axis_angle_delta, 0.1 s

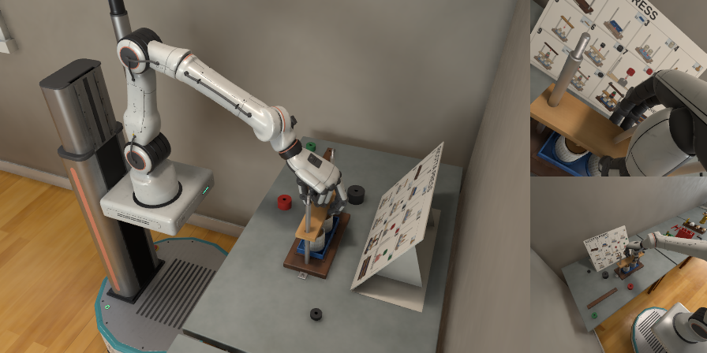R 645 -6 157, 0 0 -100, 100 0 0, 50, tips 22 31 176, 33 103 178, 9 103 178, -14 61 79, -31 59 72. Base. Camera 914 -966 1055, -32 71 -62, 92 38 -4

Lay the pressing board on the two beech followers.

position: 0.0 -0.1 -1.6; rotation: 0.12 -0.84 -0.52 0.2; gripper: 3.5; thumb: 0.1 1.9 -0.4; index: -0.1 -0.9 -0.2; middle: -0.1 -0.9 -0.3; ring: 0.0 0.0 0.0; little: 0.1 0.0 0.0
base: 0.0 0.0 0.0
